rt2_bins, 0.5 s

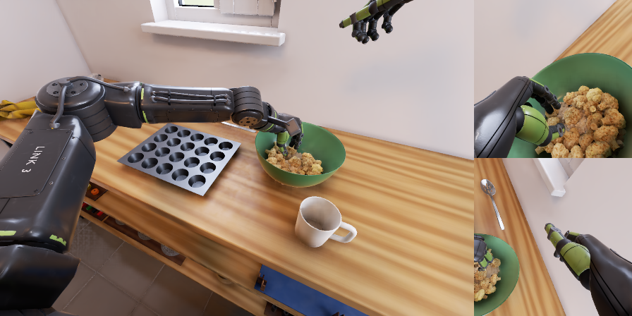R 623 -138 334, 0 -1 -100, 87 49 -1, 0, tips 64 96 80, 23 81 105, 5 84 111, -13 78 105, -32 69 91. L 562 -14 82, 11 -22 -97, -81 54 -22, 23, tips 15 -28 125, 24 -66 126, 6 -66 125, -10 -40 67, -22 -39 60. Base. Head 15 42. Camera 104 21 437, 72 19 -67, 26 -97 0

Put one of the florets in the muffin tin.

0 128 128 128 128 128 128 255 128 128 128 128 128 128 128 128 128 128 128 128 128 128 128 128 127 126 128 128 128 195 128 128 128 128 128 128 128 128 128 128 128 128 128 128 128 128 128 128 128 128
